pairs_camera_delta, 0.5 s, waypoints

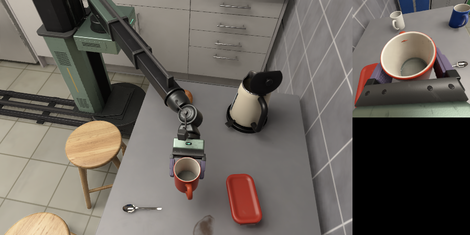R 32 170 749, -8 94 -33, -100 -6 6, 79. Camera 896, -1 -62 -78

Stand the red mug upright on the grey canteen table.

position x=+1 y=+58 z=+73 rotation rx=-1.3 ry=-0.1 rz=+0.1 grip=-15
